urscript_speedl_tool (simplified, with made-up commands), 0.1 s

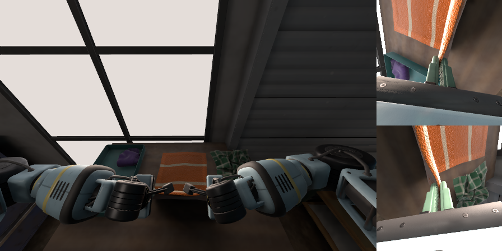R 84 490 216, 1 89 46, 0 -46 89, 7. L -138 489 218, 0 89 46, -1 46 -89, 5. Base. Head 0 38. Camera 628, 0 61 79, 100 0 0

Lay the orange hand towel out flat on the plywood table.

right: speedl(in_tool([0.001, -0.167, 0.079, 0.35, -0.04, -0.02]), a=5)
right: rq_move(238)
left: speedl(in_tool([-0.006, 0.174, 0.072, -0.27, 0.08, -0.02]), a=5)
left: rq_move(245)
set_base([0.000, 0.000, 0.00])
set_head([0.00, 0.00])
